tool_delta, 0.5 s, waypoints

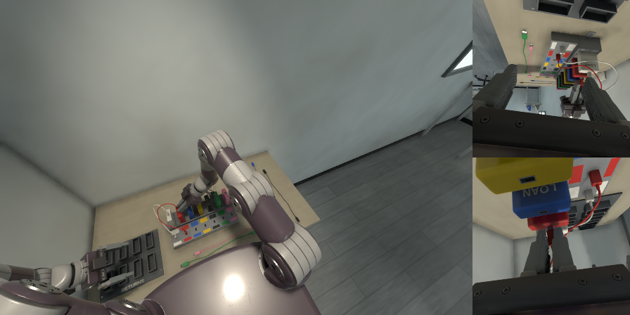R -261 773 367, -65 70 -29, 41 0 -91, 11. L -397 718 140, 55 73 40, -47 -13 88, 94. Base. Camera 910, 0 75 66, 100 0 0

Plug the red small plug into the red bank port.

R507500506500501500495 L500500500500500500500 B500500500
